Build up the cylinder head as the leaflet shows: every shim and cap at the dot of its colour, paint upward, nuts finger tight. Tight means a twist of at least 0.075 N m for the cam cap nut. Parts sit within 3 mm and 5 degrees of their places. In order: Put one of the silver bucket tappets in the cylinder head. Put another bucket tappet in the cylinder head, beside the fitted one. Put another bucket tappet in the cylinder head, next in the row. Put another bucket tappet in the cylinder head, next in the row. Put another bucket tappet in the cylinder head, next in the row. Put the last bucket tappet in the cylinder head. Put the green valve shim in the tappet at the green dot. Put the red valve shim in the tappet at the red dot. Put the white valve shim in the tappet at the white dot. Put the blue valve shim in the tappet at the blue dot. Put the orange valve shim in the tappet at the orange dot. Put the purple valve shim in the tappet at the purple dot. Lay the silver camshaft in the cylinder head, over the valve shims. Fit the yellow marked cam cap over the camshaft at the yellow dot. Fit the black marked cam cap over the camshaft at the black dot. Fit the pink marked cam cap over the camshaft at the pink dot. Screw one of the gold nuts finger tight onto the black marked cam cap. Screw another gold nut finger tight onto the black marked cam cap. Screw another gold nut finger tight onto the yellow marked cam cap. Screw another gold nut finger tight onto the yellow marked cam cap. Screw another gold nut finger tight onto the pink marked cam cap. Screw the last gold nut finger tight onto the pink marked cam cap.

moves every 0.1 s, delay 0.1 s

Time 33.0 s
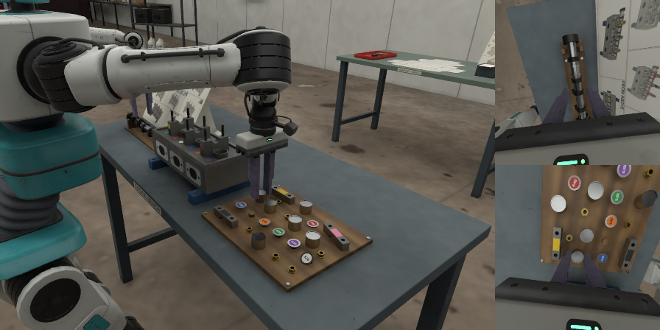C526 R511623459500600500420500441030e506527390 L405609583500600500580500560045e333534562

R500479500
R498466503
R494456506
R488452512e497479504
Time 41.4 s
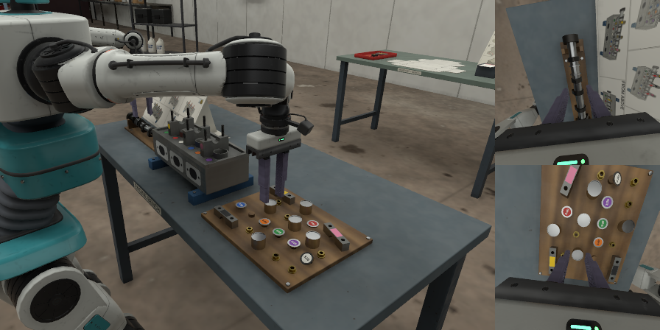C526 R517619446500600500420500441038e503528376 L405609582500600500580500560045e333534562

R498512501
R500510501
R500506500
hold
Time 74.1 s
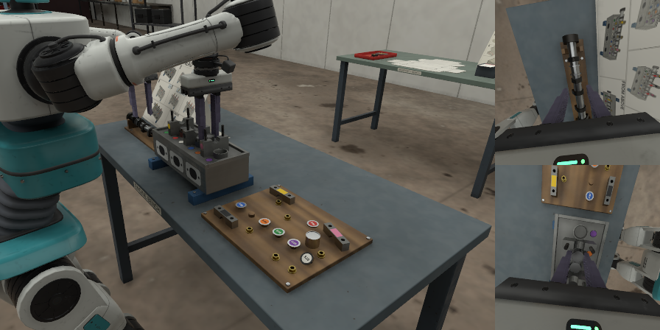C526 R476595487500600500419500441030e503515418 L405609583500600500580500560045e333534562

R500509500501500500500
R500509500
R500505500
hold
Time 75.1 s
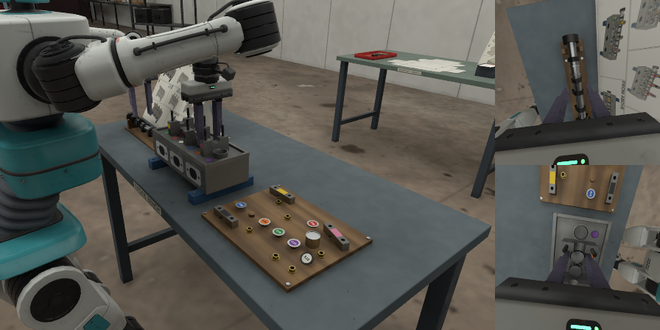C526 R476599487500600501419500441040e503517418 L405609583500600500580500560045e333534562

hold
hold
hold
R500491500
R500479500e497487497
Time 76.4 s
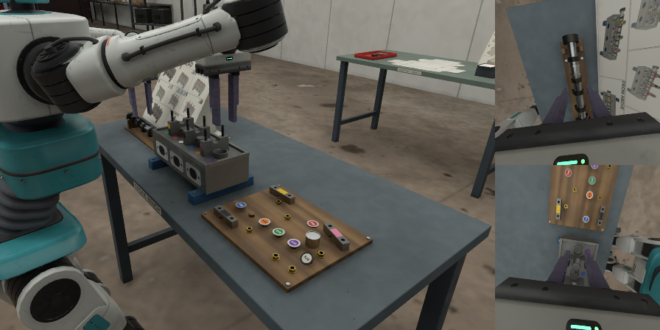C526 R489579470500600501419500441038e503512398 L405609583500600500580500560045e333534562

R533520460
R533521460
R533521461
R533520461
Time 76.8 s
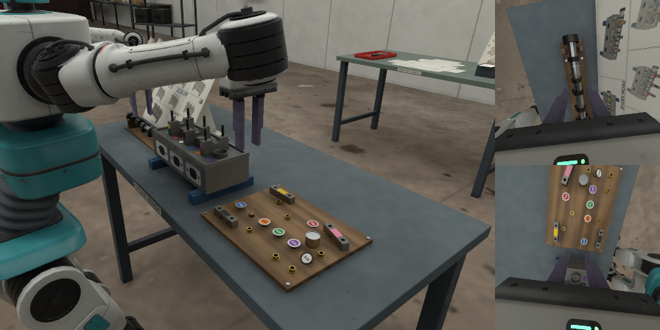C526 R506589451500600501419500441038e502522375 L405609582500600500580500560045e333534562

R533520460
R533521460
R533521461
R533520461
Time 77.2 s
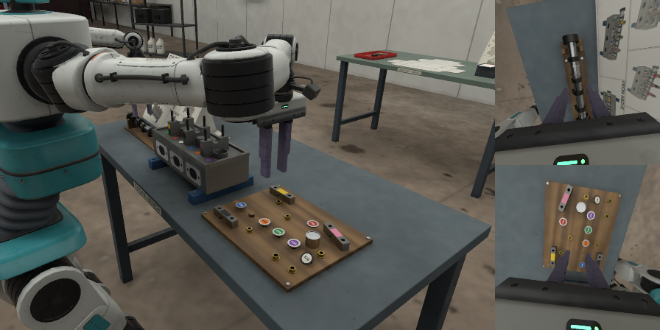C526 R519598435499600501419500441038e498528364 L405609582500600500580500560045e333534562

R533520461
R532521462
R528526466
R522530473499500500500
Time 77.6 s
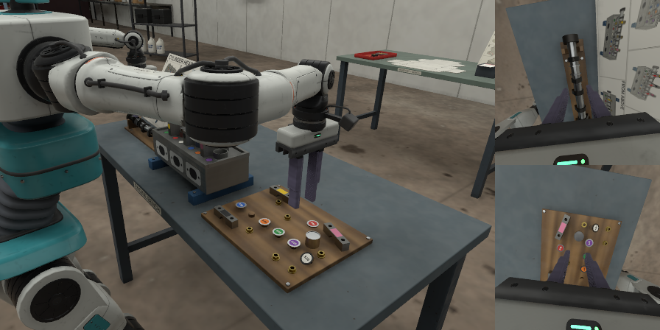C526 R533607418500600501419500441038e493533355 L405609582500600500580500560045e333534562

R513528484
R505521494
R501511499
hold
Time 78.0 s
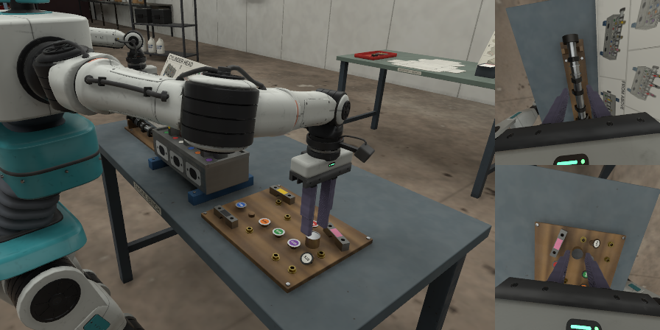C526 R538618412499600500419499441038e492535355 L405609583500600500580500560045e333534562

hold
hold
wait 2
R500506501
R499511501
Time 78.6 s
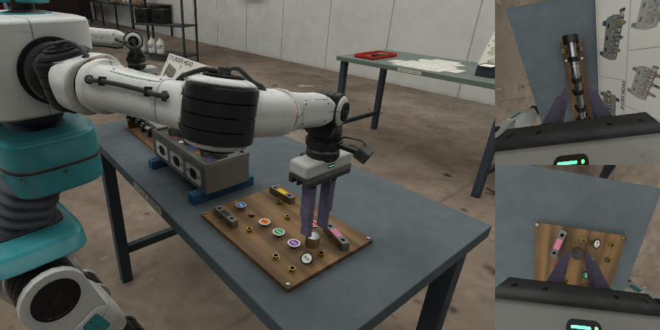C526 R538618412500600500419500441038e492535355 L405609583500600500580500560045e333534562

R499512500
R500510500
R500506500
hold
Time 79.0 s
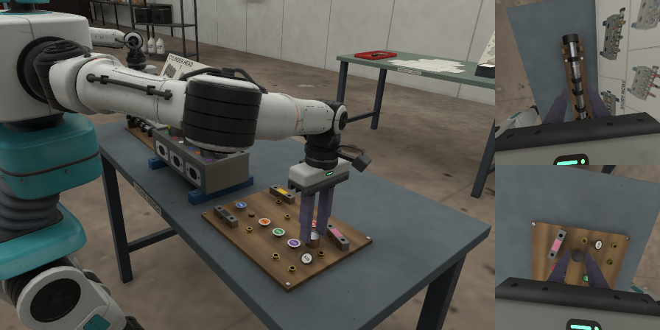C526 R537623413500600500419500441038e493535356 L405609582500600500580500560045e333534562

hold
R500500500500500499462
hold
R500500500500500500500
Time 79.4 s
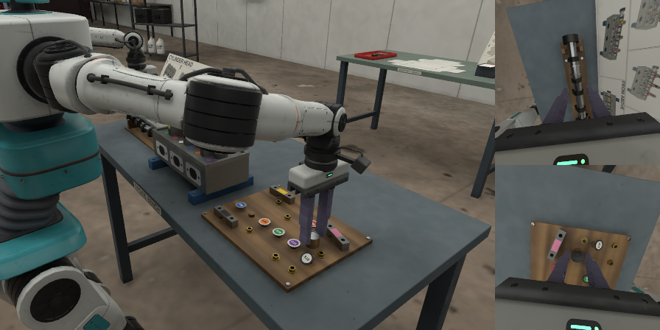C526 R537623413500600500419500441038e493535355 L405609583500600500580500560045e333534562

hold
hold
hold
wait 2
R500492500
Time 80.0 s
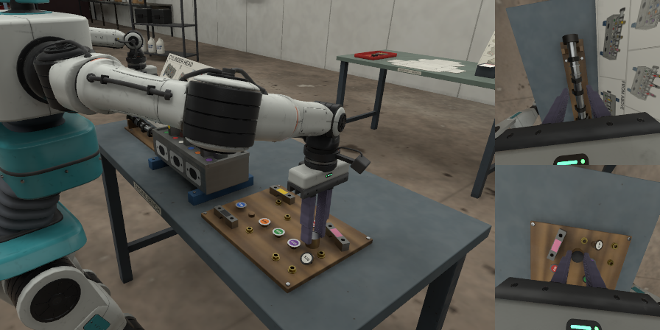C526 R537623413500600500419500441030e493535355 L405609583500600500580500560045e333534562

R500482501
R496471505
R489466512
R480472523
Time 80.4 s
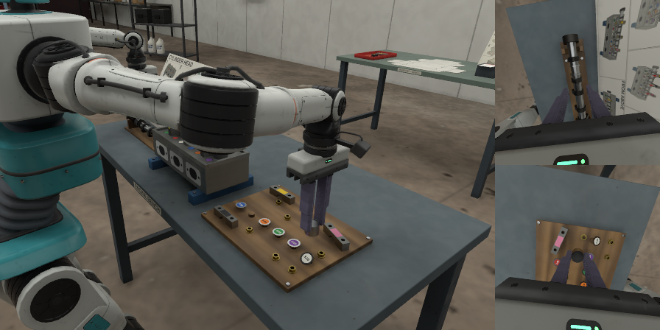C526 R535612415500600500419501441030e492534354 L405609582500600500580500560045e333534562

R472480533
R469484538
R468485538
R467486537
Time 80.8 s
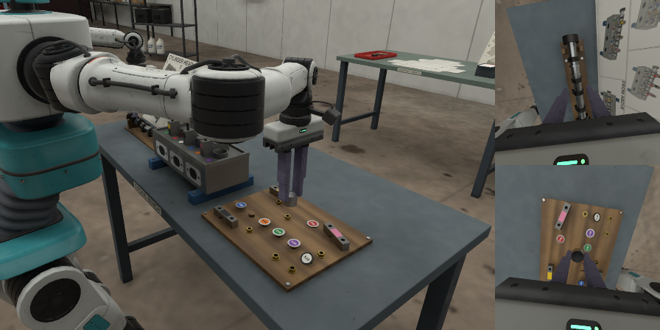C526 R522604431500600500419500441030e496532360 L405609583500600500580500560045e333534562

R468485538e512488523
R468485538
R468485538
R467486538
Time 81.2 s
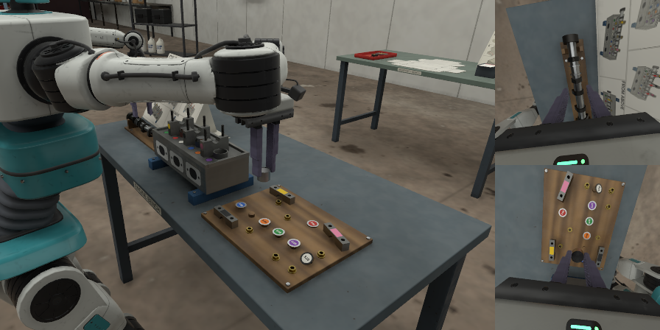C526 R508597447500600500419500441030e502527373 L405609583500600500580500560045e333534562

R467486538
R467487538e508487538
R468489538e505484542
R470493536
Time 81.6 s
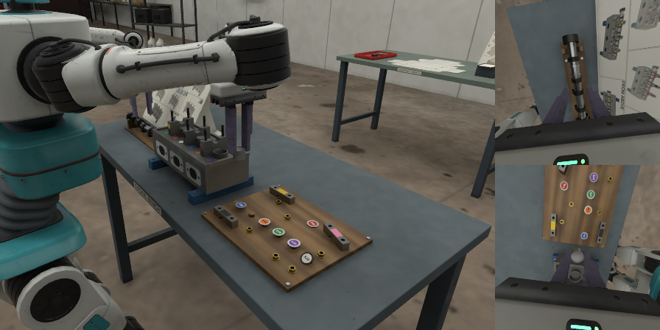C526 R495592462500600500419500441030e505523386 L405609583500600500580500560045e333534562

R473497532
R481503522
R489507513
R496506506
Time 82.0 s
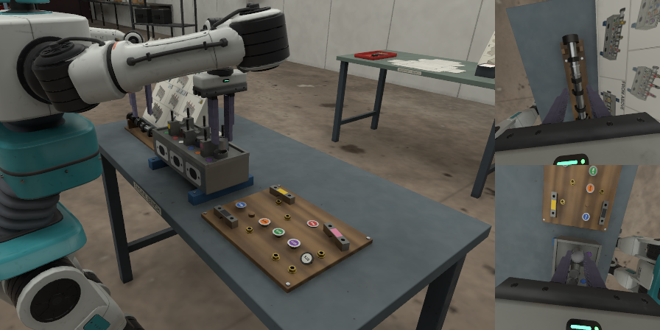C526 R484593474500600500419500441030e506520403 L405609583500600500580500560045e333534562

hold
R500500500
hold
hold
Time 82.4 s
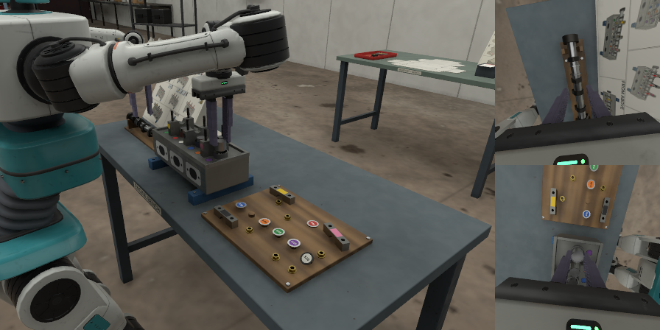C526 R484593475500600500419500441030e506520403 L405609583500600500580500560045e333534562

hold
R500503500
R500506501
R499507501
R500508500
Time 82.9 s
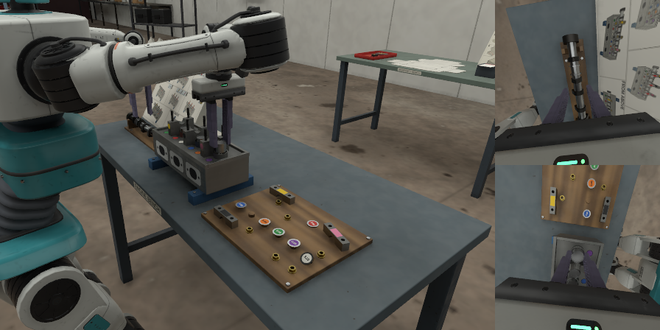C526 R484595475500600500419500441030e506521403 L405609583500600500580500560045e333534562

R500509499
R500509500
R500506500
hold
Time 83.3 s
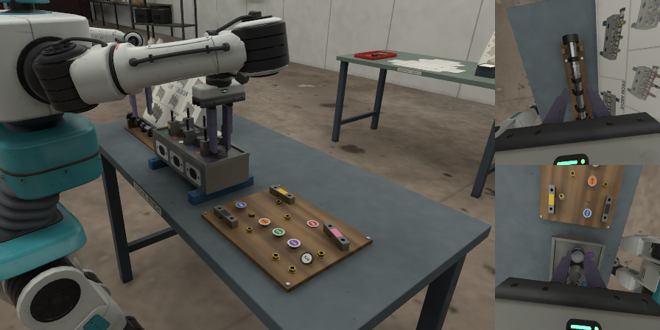C526 R484599475500600500419500441030e506522404 L405609583500600500580500560045e333534562

hold
R500500500500500500510
R500500500500500500508
hold
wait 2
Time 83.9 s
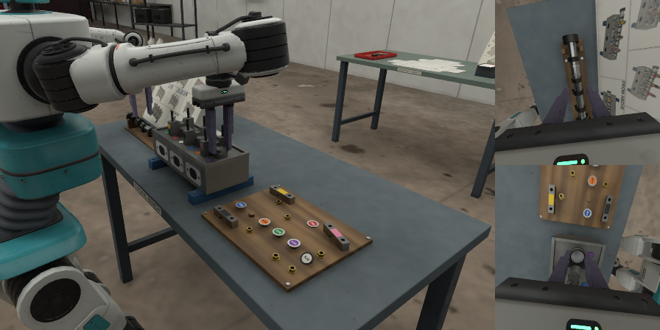C526 R484599475500600500419500441038e506523404 L405609583500600500580500560045e333534562

hold
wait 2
R500492500
R501483498
R506479491
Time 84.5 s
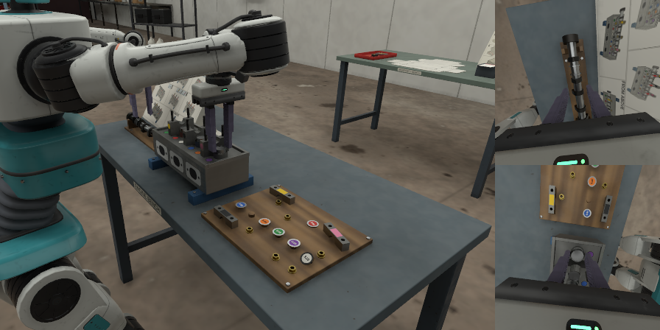C526 R484596475500600500419500441038e506522404 L405609583500600500580500560045e333534562

R512482481500500500497
R519495470
R524510463e497507459
R527518460
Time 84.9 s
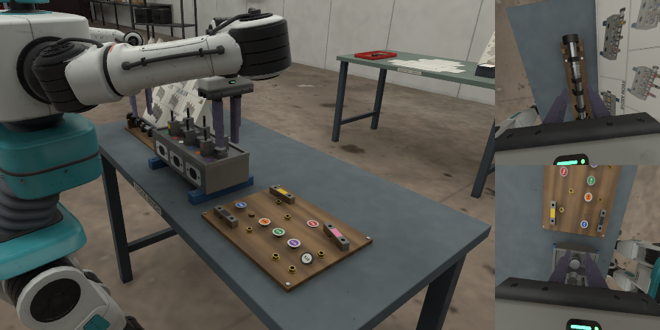C526 R492593463500600500419500441035e505522389 L405609582500600500580500560045e333534562

R527518460
R526519459
R526520460
R526519460
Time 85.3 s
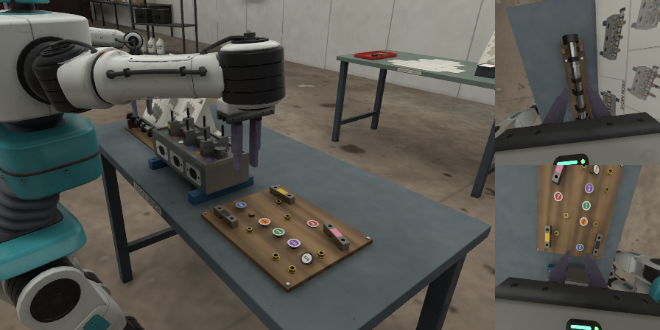C526 R504601445500600501419500441035e501529370 L405609582500600500580500560045e333534562

R526519460
R526519460
R525520462
R521525468
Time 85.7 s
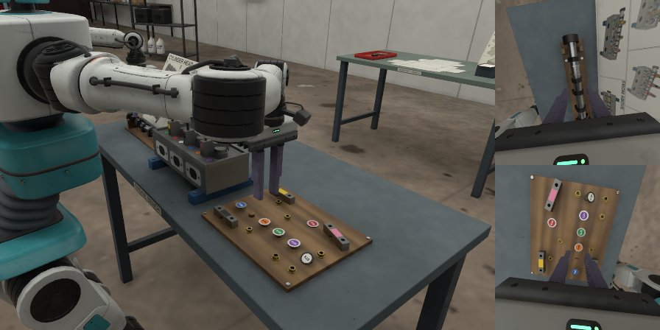C526 R515610428500600501419500441035e493534356 L405609582500600500580500560045e333534562

R516530476
R509526487
R503519495
R501510499
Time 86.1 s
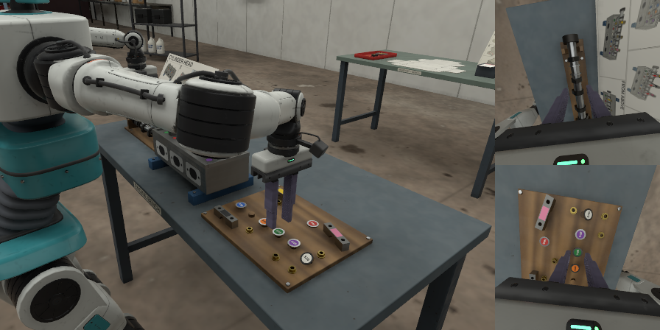C526 R520621421500600500419500441035e491536353 L405609583500600500580500560045e333534562

hold
hold
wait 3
R500503500
R499507500
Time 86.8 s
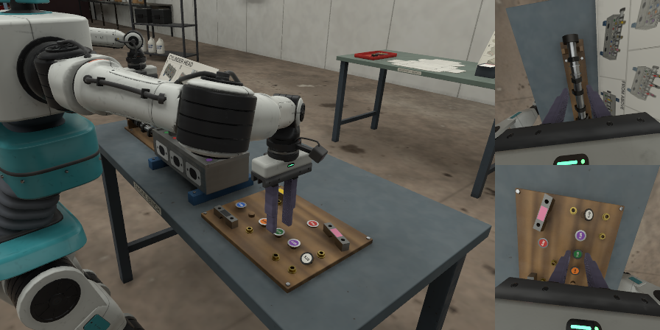C526 R520622421500600500419500441035e491536353 L405609583500600500580500560045e333534562

R499509500
R500508500
R500505500
hold
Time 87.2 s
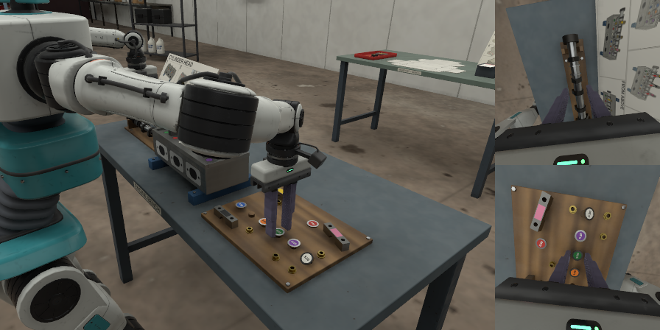C526 R520625421500600500419500441035e492536354 L405609583500600500580500560045e333534562

hold
R501500500500500500465
hold
R500500500
hold
